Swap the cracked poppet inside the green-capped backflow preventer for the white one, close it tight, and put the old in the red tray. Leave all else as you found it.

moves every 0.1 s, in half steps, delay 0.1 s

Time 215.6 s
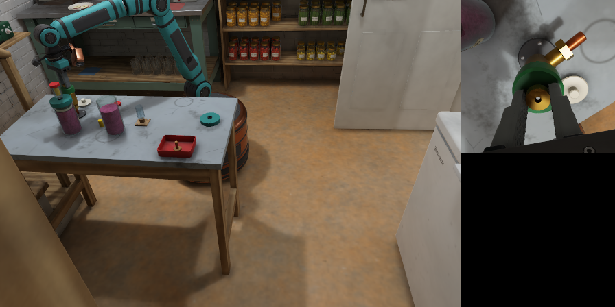C539 R299683615500600500419500558025

R501496502500450500500
R502496500500416500500
R504498501500392500500
R504498501500376500500
R503498503500370500500
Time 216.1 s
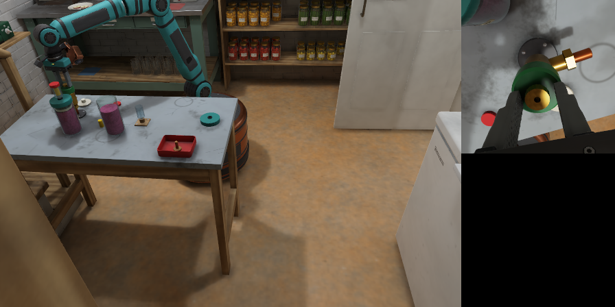C539 R299682615500600500402500518036

R501496502500370500500
R502496500500370502500
R502496500500370502500
R504496501500370502500
R503498503500370500500
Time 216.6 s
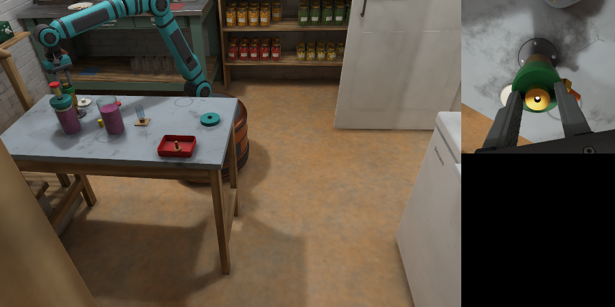C539 R299683615500600500431500427036

R501498502500370500500
R501498502500368500500
R501496502498368500500
R503496503498370500500
R501496502498370500500
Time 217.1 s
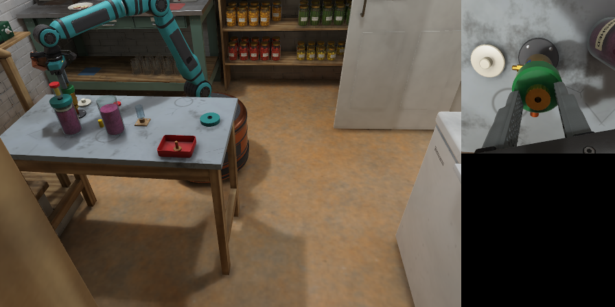C539 R299683615500600500525500403036

R502496500500378502500
R502496500500398502500
R504496501500434500483
R501498502498488500500
R501498502498542500500
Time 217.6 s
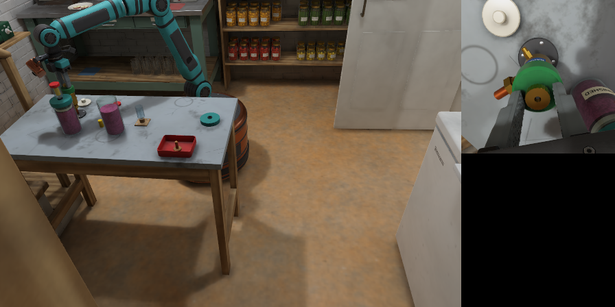C539 R299682615500600500589500454025

R501498502500588500500
R501498502500614500500
R501498502500626500500
R502498500500630500500
R502498500500630500500
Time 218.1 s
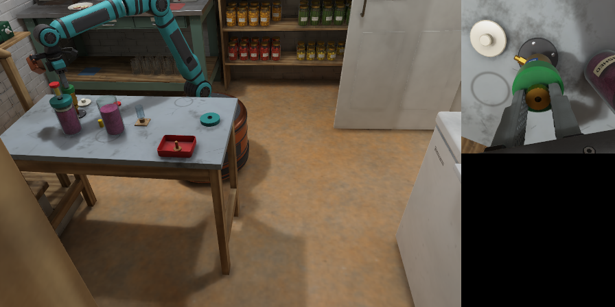C539 R299682615500600500547500412025

R502498500500630500500
R502498500500630500500
R501498502500630500500
R501498502500630500500
R501498502500630500500
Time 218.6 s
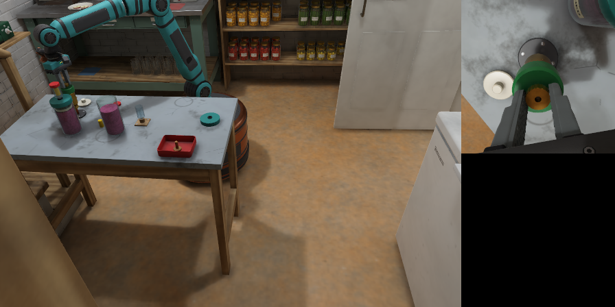C539 R299682615500600500451500413025

R502498500500632500500
R502498500500632500500
R502498500500630500500
R502498500500630500500
R502498500500616500500
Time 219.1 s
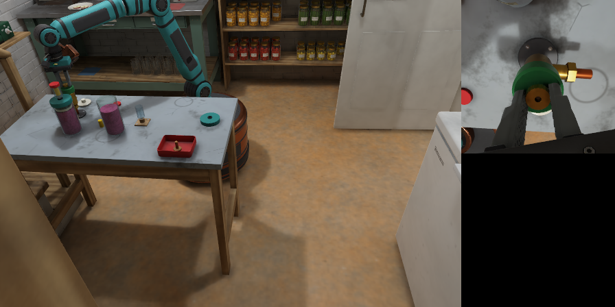C539 R299683615500600500400500495025

R501498502500596500500
R501498502500550500500
R501498502500496500511
R502498500500442500500
R502498500500404500500
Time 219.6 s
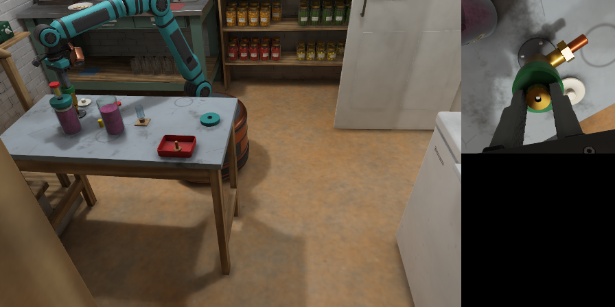C539 R299683615500600500413500550036

R504496501500382500500
R503496503500372500500
R501496502500370500500
R501496502500368500500
R502496500500370500500
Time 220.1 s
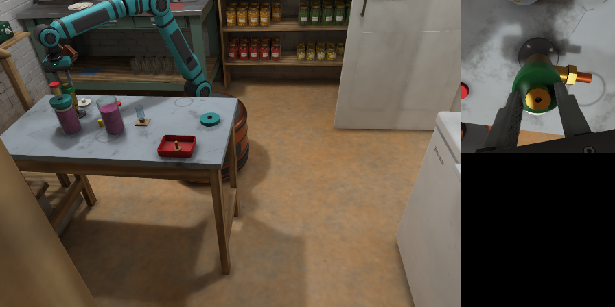C539 R299683615500600500405500467036

R504496501498370500500
R503496503498370500500
R501498502498370501500
R501498502500370502500
R501498502500370502500
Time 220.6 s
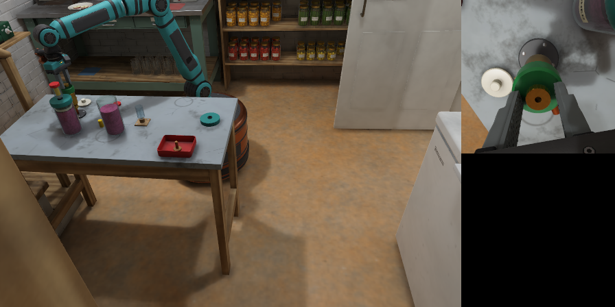C539 R299683615501600500477500403036

R501496502500368500500
R501496502500370500500
R502496500498372500500
R504496501498390500500
R503496503498414500483
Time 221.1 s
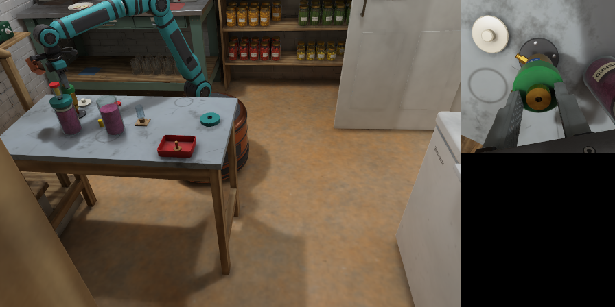C539 R299683615500600500570500428036

R501496502500466500500
R501498502500520500500
R502498500500572500500
R502498500500606502500
R502498500500624500500
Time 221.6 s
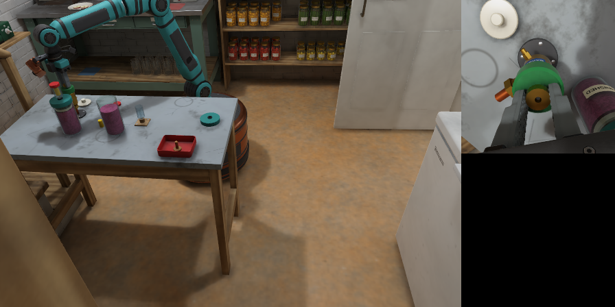C539 R299683615501600500581500442025

R502498500500630500500
R501498502500630500500
R501498502502630500500
R501498502502630500500
R501498502502630500500
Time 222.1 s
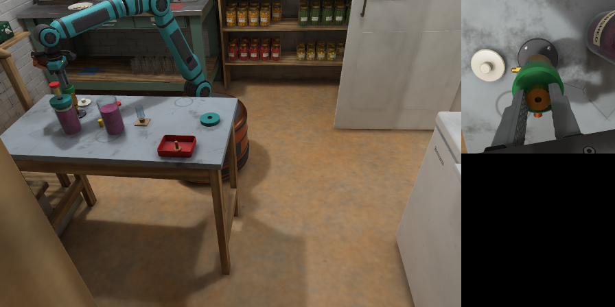C539 R299683615500600500497500400025

R501498502502630500500
R501498502502630500500
R501498502500632500500
R501498502500632500500
R501498502500630500500
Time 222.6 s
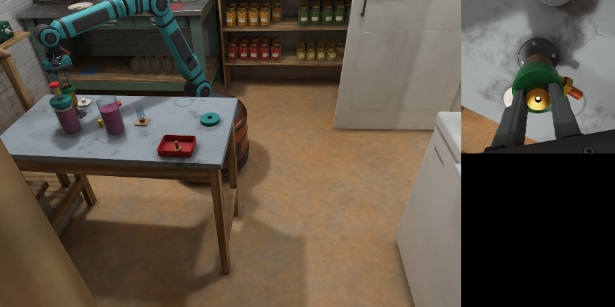C539 R299683615500600500414500449025

R501498502500630500500
R501498502500624500500
R501498502500606500500
R501498502500578500500
R501498502500544500500
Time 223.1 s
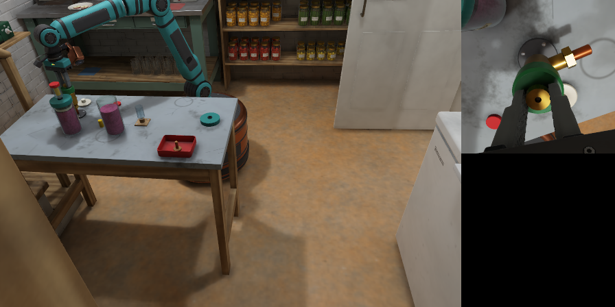C539 R299683615500600500409500541025

hold
hold
hold
R501498502500478500511
R501498502500450500500
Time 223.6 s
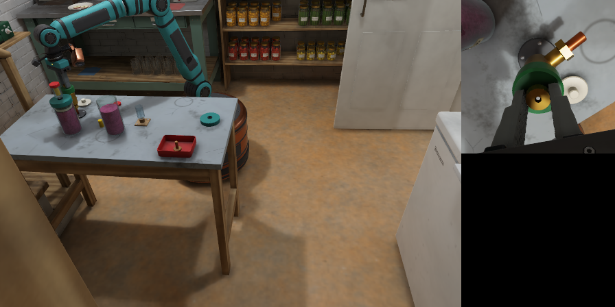C539 R299683615500600500418500558025

R504496501500416500500
R504496501500392500500
R504496501500376500500
R501496502500370500500
R501496502500370500500
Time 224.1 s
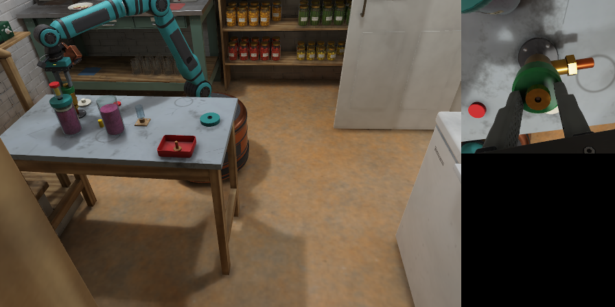C539 R299683615500600500400500499036

R501496502500370500500
R502498500500370502500
R502498500500370502500
R504498501500370500500
R503496503500370500500
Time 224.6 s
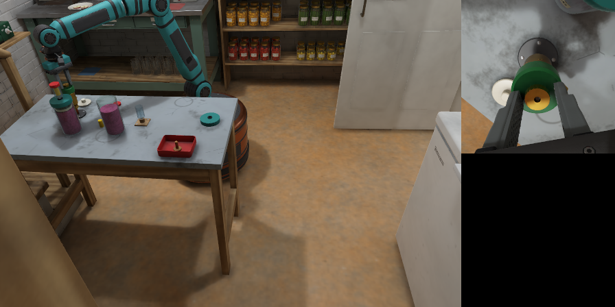C539 R299683615500600500447500415036

R501496502498370500500
R501496502498370500500
R501496502498370500500
R504498501500368500500
R503496503500376502500
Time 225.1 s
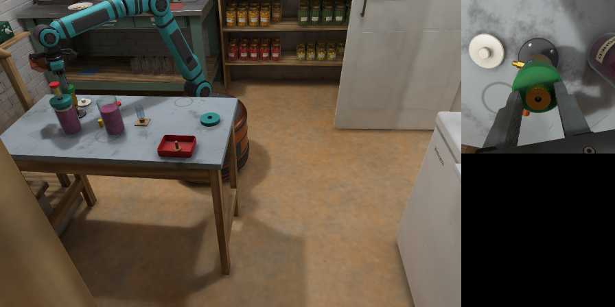C539 R299683615501600500544500410036

R501496502500398500500
R501496502498434500483
R502498500498488500500
R502498500500542500500
R501498502500588500500
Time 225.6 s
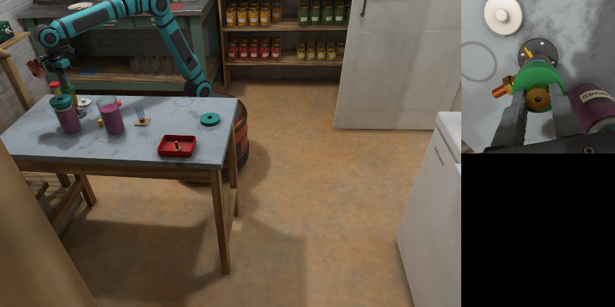C539 R299683615500600500590500455025

R501498502500614500500
R501498502500628502500
R501498502500630500500
R502498500500630500500
R502498500502630500500
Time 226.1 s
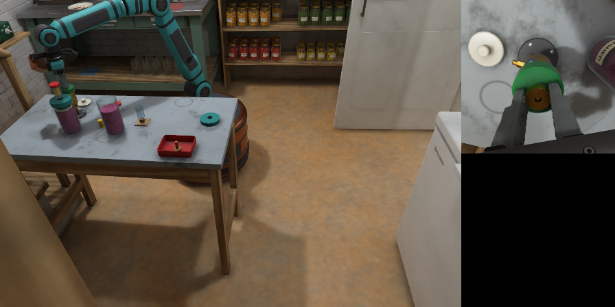C539 R299683615500600500529500404025

R502498500502630500500
R501498502500630500500
R501498502500630500500
R502498500500630500500
R502498500500632500500
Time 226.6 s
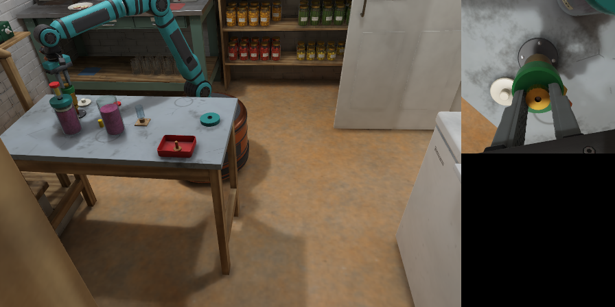C539 R299683615500600500435500424025

R502498500500632500500
R502498500500630500500
R502498500500630500500
R502498500500616500500
R502498500500596500500
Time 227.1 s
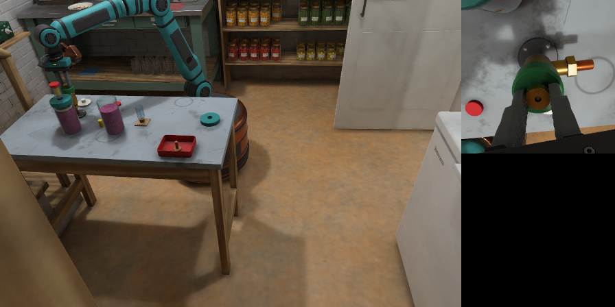C539 R299683615500600500401500515025

R502498500500550500500
R502498500500496500511
R502498500498442500500
R502498500498402500500
R501496502498380500500
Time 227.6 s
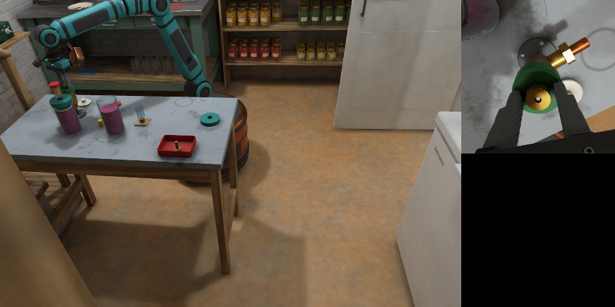C539 R299683615500600500409500541036

R503496503500372500500
R501496502500370502500
R501496502500370502500
R501496502500370500500
R503496503500370500500
